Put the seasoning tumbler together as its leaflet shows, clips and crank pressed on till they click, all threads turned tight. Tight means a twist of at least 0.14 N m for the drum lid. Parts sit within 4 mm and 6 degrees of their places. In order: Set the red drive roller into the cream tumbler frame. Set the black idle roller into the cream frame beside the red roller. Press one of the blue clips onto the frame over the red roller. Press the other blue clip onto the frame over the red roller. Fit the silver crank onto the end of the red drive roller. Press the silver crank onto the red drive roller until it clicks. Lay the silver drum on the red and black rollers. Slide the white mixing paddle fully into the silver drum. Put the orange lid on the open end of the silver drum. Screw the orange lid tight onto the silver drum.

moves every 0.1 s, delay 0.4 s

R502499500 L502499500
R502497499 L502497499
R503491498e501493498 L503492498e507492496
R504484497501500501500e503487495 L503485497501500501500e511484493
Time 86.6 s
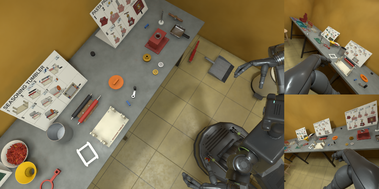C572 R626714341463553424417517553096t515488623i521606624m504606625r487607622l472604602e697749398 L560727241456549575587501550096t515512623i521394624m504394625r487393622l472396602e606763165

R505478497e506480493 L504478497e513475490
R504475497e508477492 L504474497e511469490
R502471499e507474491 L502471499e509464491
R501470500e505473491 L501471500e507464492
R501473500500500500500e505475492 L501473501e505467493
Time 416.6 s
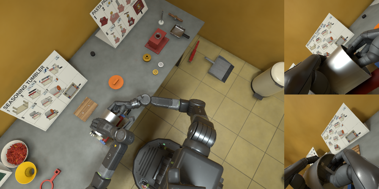C572 R455774306444500417417500556011t513533624i521559626m504559625r490543556l478542551e578775320 L445773292466594499579528446096t514512623i521394623m504397626r488397622l472395601e447745207

Rt502498500i502503500m502504500r500498507l501498506
Rt502495500i502506500m502506500
hold
hold
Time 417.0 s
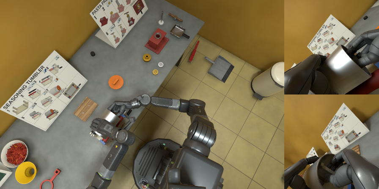C572 R455774306444500417417500556011t513533624i521559626m504559625r490543556l478542551e578775320 L445773292464593501579531447096t514512623i521394623m504397626r487396622l472395601e447746206

Rm501504501r500500502l500500502
hold
Rm500504501r500500502l500500502
Rm500504501
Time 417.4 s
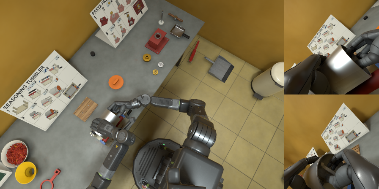C572 R455774306444500417417500556018t515530624i523563626m506562625r490541562l479539556e578775320 L445773292464593501579531447096t514512623i521394623m504397626r487396622l472395601e447746206

R499499500m500504501r500499501 Lt503474504i499516504m500514501
R500499502m500504501
R501499504m500504501
R503500507
R506500509
R510500513m500502500 L500506498499499500500
R513500517m500499499
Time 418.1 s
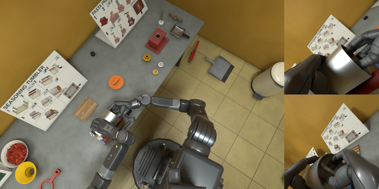C572 R455774307444500417417500556022t515528624i523565626m506565625r490540566l479539559e579775320 L445773292464593501579532447096t514511623i520394623m504397626r487396622l472395601e447746206

R516499522m500497499
R518499525
R518500525
R517500523
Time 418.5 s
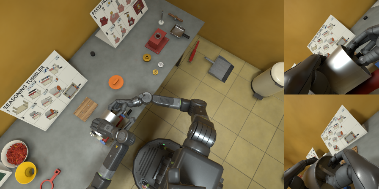C572 R457774310444500417417500556023t515528624i523565626m506568626r490540566l479539559e580775320 L445773292464593501578531447096t514511623i520394623m504397626r487396622l472395601e447746206

R513500518e507494504
R508499512
R504499505
R501499501
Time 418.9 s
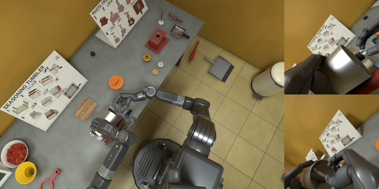C572 R464774320444500417417500556022t515528624i523565626m506565625r490540566l479539559e584773321 L446773292463593501578532447096t514511623i520394623m503397626r487396622l472395601e447746207

hold
hold
hold
R498500503503500498500t500494500i500506500m500506500
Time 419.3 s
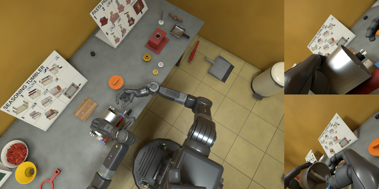C572 R468774325444500417417500556022t515528624i523565626m506565625r490540566l479539559e586771322 L446773292463593501578532447096t514511623i520394623m503397626r487396622l472395601e447746207

R497500507507500495500
R496499515513500491500
R494499521517500488500
R492499527522500484500
R490499530525501482500
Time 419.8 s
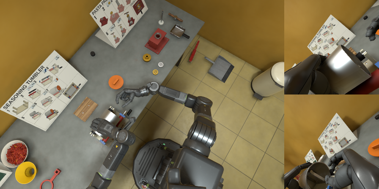C572 R467774326444502417417500556028t515525624i523568626m506568625r490540566l479539559e586771322 L446773292463593501578532447096t514511623i520394623m503397626r487396622l472395601e447746207

R490499532527501481500
R490500533527501480500
R490500533527500480500
R489500532528500480500
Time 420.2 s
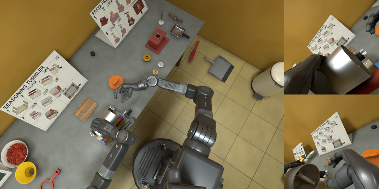C572 R465776335447531421417500556034t515522624i523571626m506571625r490540566l479539559e585760334 L446773292463593501578532447096t514511623i520394623m503397626r487396622l472395601e447746207

R488501531528501480500
R488501531528501480500
R488502530528501481500
R489502530527501481500
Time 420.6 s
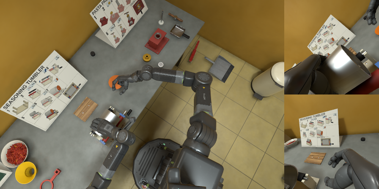C572 R461777348460569440417501556034t515522624i523571626m506571625r490540566l479539559e579742348 L446773292463593501578532447096t514511623i520394623m503397626r487396622l472395601e447746206

R489502527525501482500
R490501524522500484500
R493501517517500488500
R496501511511500492500
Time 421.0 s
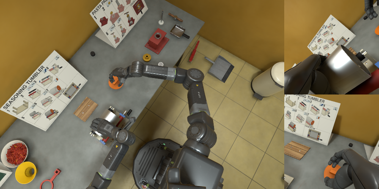C572 R457779361480593471418500557034t515522624i523571626m506571625r490540566l479539559e567739351 L446773292463593501578532447096t514511623i520394623m503397626r487396622l472395601e447746206

R498501504
R499500501502500499500
hold
hold
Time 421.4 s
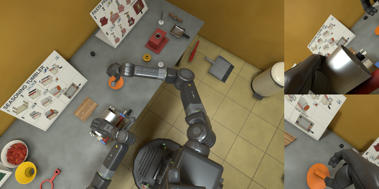C572 R455780371498600497419500558034t515522624i523571626m506571625r490540566l479539559e554739351 L445773292463593501578532447096t514511623i520394623m503397626r487396622l472395601e447746207

Li501517504r499507502
R500502499
R500507499
R499515498
R499524497500501500500
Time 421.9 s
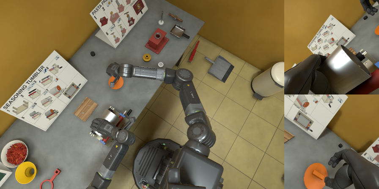C572 R454781372500600500419500558034t515522624i523571626m506571625r490540566l479539559e553739350 L446773292463593501578532447096t514511623i520394623m503397626r487396622l472395601e447746207

R499531497
R499534497
R499529498501501500500
R500523498
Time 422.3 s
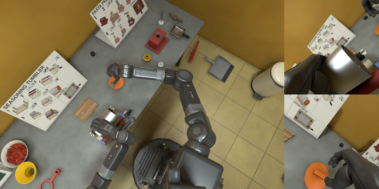C572 R454784372500600500419500558034t515522624i523571626m506571625r490540566l479539559e553740350 L445773292463593501578532447096t514511623i521394623m503397626r487396623l472395601e447746207

R500515499
R500509499
R500504499
hold
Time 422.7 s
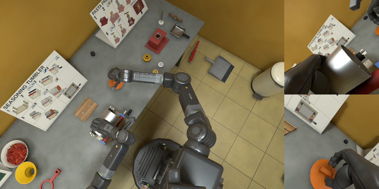C572 R454797371500600500419500559034t515522624i523571626m506571625r490540566l479539559e552745347 L445773292463593501578532447096t514511623i521394623m503397626r487396623l472395601e447746207

hold
hold
hold
hold
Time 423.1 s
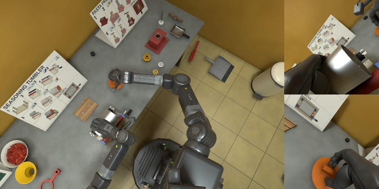C572 R454801371500600500420500559034t515522624i523571626m506571625r490540566l479539559e552746346 L445773292463593501578532447096t514511623i521394623m503397626r487396623l472395601e447746207

Rt500505500i500494500m500496500
hold
Rt500505500i500494500m500495500
Rt500504500i500494500m500495500
Rt500504500i500494500m500495500
Rt500504500i500494499m500495500
Rt500504500i500493499m500495500
Rt500502500i500498500m500495500
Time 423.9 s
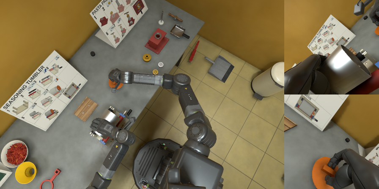C572 R454801371500600500420500559024t515527624i523565626m506567625r490540566l479539559e552747346 L445773292463593501578532447096t514511623i521394623m503397626r487396623l472395601e447746207

Rt500499500i500500499m500495500 Li500517504r501507501
Rt500506498i499497499m500498499
Rt502518495i499491498m499495497r500500498l500500498
Rt503527490i498487496m499490495r500500497
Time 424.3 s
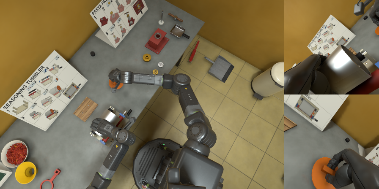C572 R454801371500600500420500559015t515531624i524560626m506561625r490540566l479539559e552747346 L445773292463593501578532447096t514511623i521394623m503397626r487396623l472395601e447746207

Rt503529488i497486494m499488493l501500497
Ri497485494m499487494r500500497
Ri497485494r500500497l501501498
Rt504528489r500500497l500500498
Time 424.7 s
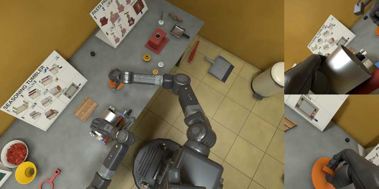C572 R454801371500600500420500559012t515531624i524558626m506559625r490540565l479539559e552747346 L445773292463593501578532447096t514511623i521394623m504397626r487396622l472395601e447746207

Rr500500497l500500498
hold
Rr500501497l500501498
hold
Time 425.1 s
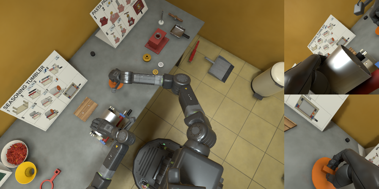C572 R454801371500600500420500559010t515533624i524557626m506559625r490540562l479539556e552747346 L445773292463593501578532447096t514511623i521394623m504397626r487396622l472395601e447746207

hold
Rr499501499l500501498
R500497499
R500495499
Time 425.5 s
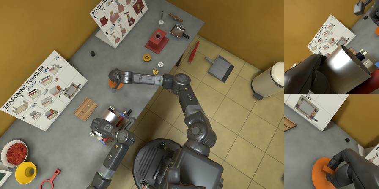C572 R454801371500600500420500559010t515533624i524557626m505558625r491540558l479540553e552747346 L445773292463593501578532447096t514511623i521394623m504397626r487396622l472395601e447746207

R500488499i497484494r500502499e501493504
R500480499500499501500
R501468496501496503500
R503458492501491506500
R506449486502485509500
